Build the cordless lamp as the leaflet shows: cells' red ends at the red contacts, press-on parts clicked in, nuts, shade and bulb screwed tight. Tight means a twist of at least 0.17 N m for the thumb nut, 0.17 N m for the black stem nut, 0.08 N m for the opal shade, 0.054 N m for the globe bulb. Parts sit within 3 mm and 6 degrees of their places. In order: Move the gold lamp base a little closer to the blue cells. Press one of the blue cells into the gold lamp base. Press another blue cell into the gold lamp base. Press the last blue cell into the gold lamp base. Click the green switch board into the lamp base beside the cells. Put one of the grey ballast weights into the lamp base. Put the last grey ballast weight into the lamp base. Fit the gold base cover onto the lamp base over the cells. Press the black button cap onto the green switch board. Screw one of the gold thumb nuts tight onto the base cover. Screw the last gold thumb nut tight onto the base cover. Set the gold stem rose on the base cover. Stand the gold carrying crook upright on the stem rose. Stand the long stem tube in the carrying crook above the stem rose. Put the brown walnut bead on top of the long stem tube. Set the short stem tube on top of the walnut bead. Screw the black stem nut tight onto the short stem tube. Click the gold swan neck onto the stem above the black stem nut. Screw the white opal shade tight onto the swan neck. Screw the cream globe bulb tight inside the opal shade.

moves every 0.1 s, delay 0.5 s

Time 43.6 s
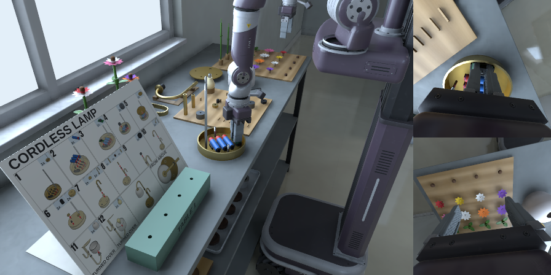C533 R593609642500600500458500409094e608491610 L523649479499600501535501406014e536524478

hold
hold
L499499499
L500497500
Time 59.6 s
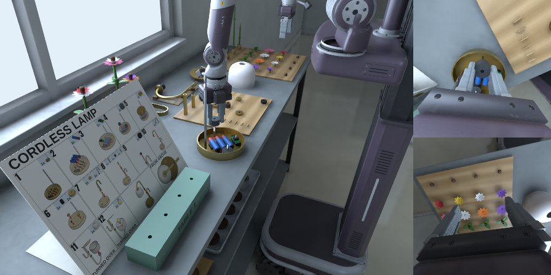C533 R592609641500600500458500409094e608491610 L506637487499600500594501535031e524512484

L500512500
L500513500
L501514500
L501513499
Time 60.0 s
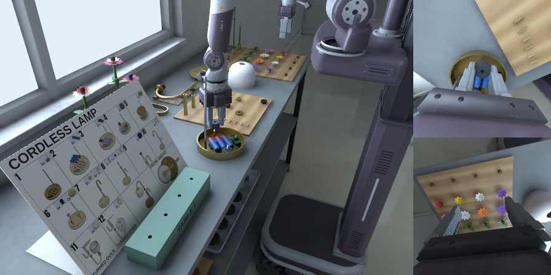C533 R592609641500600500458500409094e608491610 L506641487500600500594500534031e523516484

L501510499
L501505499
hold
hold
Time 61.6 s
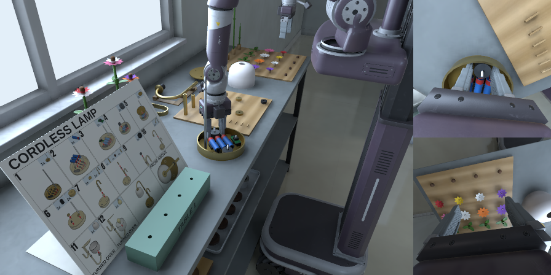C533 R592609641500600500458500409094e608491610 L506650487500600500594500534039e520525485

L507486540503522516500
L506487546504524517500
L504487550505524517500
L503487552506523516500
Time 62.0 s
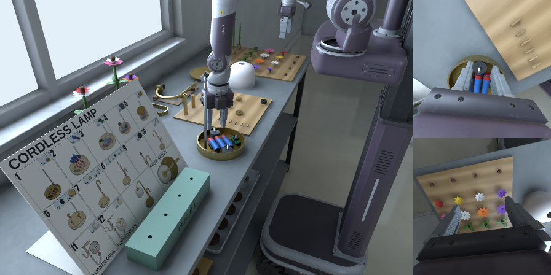C533 R592609641500600500458500409094e608491610 L507641493491600502597509523045e525515489

L503487552507523515500
L502487552507522515500
L501487553507521514500
L501488554507520512500
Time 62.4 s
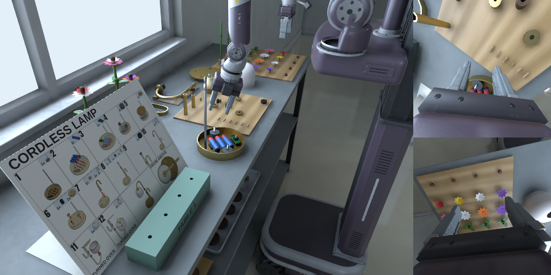C533 R592609641500600500458500409094e608491610 L509635512468594513594533490048e533512502

L500490554507518511500
L499492553507517511500
L498494553507516510500
L498496553506515509500
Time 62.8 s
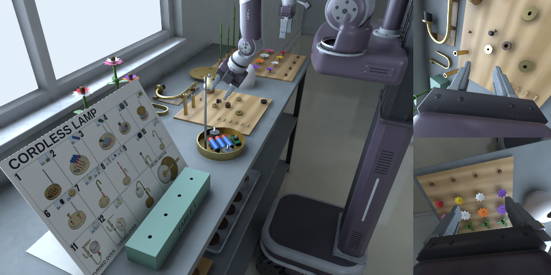C533 R592609641500600500458500409094e608491610 L510630533457585531579552468048e538512511

L498498552506514508500
L498499552506513507500
L497500552506512507500
L497501551506512506500
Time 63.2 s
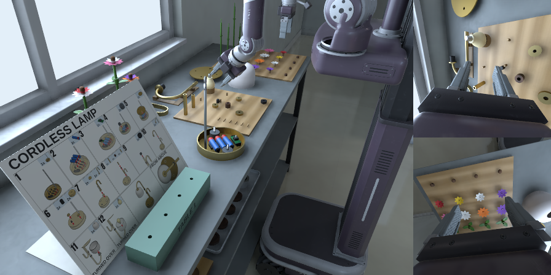C533 R593609641500600500458500409094e608491610 L510626556454573550558568454048e543515520

L497504547505511505500
L497510539504508504500
L498514529503506503500
L500515515502504502500
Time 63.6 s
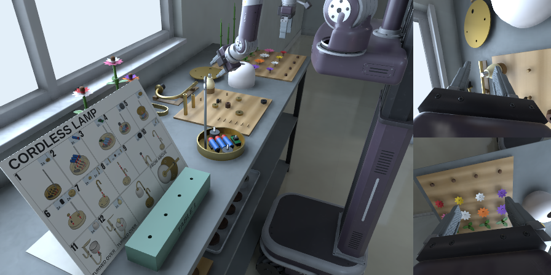C533 R592609641500600500458500409094e608491610 L509626583457562566537578450048e547524529

L500514503
L500508499
L500503498
hold
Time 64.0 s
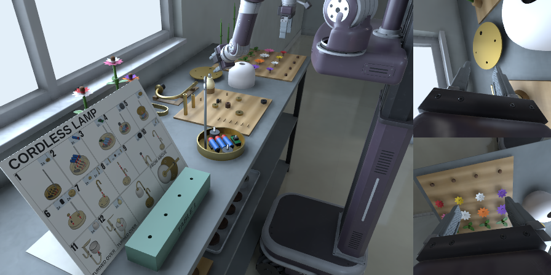C533 R592609642500600500458500409094e608491609 L508630601463555574525583451048e547535534

hold
L500508500
L501516502
L501521504
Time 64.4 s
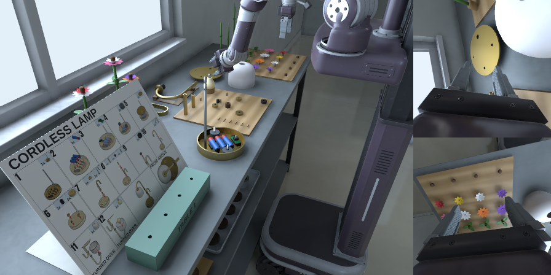C533 R592609641500600500458500409094e608491609 L508634602463555575524584451048e547539535

L501521505
L499513507501499500500
L496505509
L495500510
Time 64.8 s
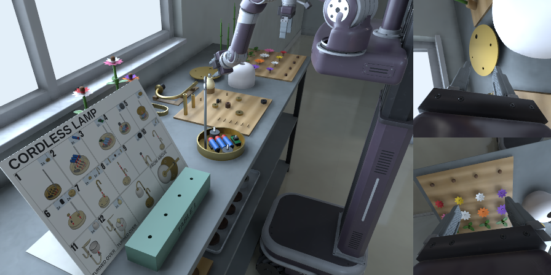C533 R593609641500600500458500409094e608491610 L508637603463555575524584451048e547541535

L496499508
L498499504
hold
hold
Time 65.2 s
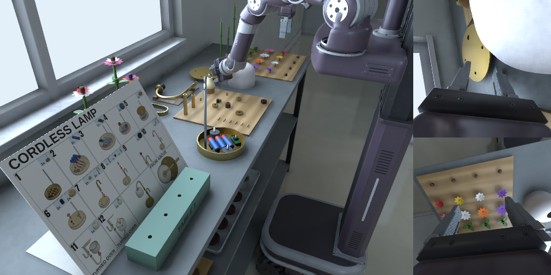C533 R592609642500600500458500409094e608491609 L507644606463554575525584452048e548551536

L501499498500500501487
L501498498
L500498499500500500500
L500498499
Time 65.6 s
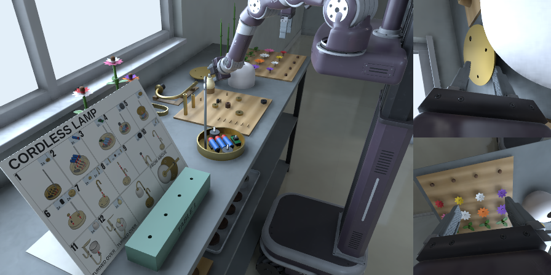C533 R592609641500600500458500409094e608491609 L505644609463554575525584452048e548553536

hold
hold
L501499499500500500487
L501498499
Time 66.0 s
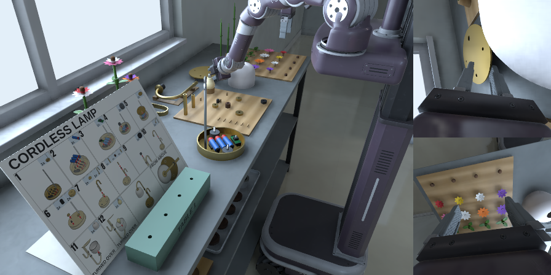C533 R592609641500600500458500409094e608491609 L505644609462554575524584451035e548553537

hold
hold
L500498499500500500487
hold
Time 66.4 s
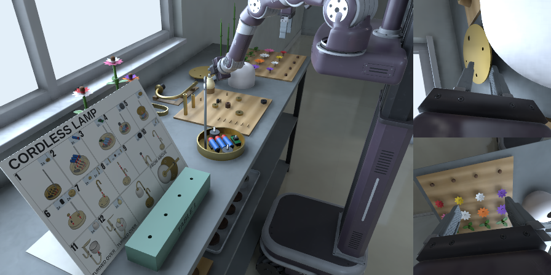C533 R592609641500600500458500409094e608491609 L505644609463554575524584451022e548553537

hold
L500498498500500500491
hold
L501498499
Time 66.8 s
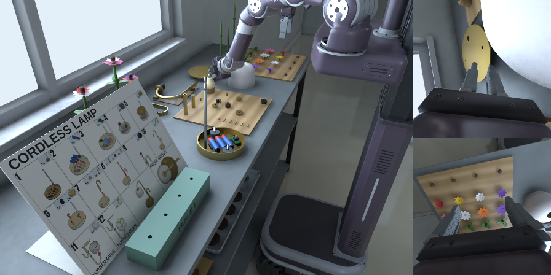C533 R592609641500600500458500409094e608491609 L505644609463555575524584451009e548553537

L500492500
L499485501
L499481502
L499480502
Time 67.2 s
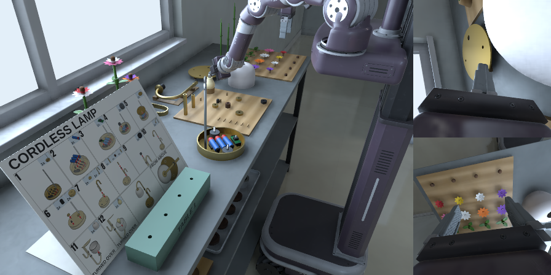C533 R592609641500600500458500409094e608491609 L505644609463555575524584451000e548552537

L498479503
L498480504
L499484504
L499488503
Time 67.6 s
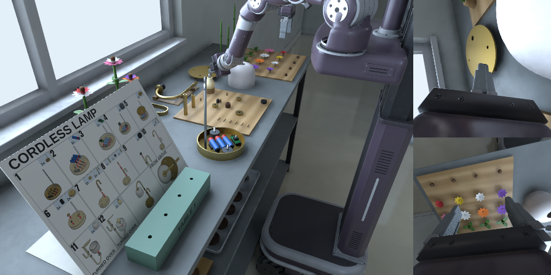C533 R592609641500600500458500409094e608491609 L505640610463555575524584451000e548549537

L499493501
hold
hold
L506505494501497500540
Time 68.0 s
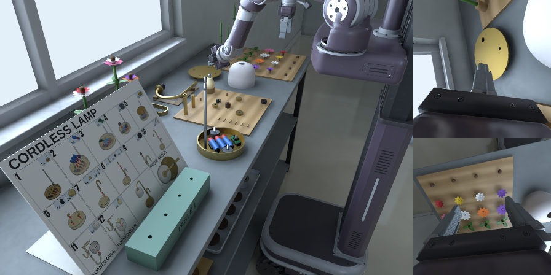C533 R592609641500600500458500409094e608491610 L504631612463555575524584451000e548541537

L510511489501494500540
L510516490500495500536
L507520493500496500500
L502521497
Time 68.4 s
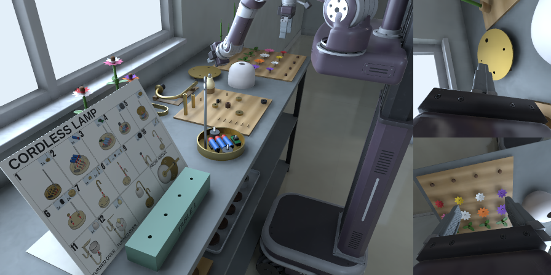C533 R592609641500600500458500409094e608491609 L504629612463555575524584451000e548540537

L500520500
L499516501
L499512501
L500506500
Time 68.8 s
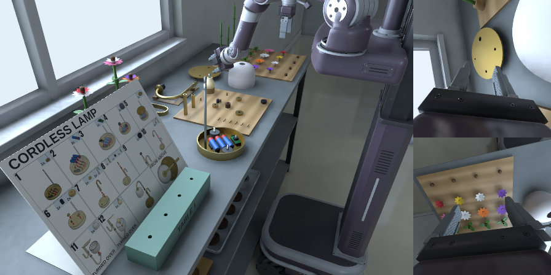C533 R593609641500600500458500409094e608491609 L507636609457554572528584453048e551544538

L501501499
hold
hold
L498500503
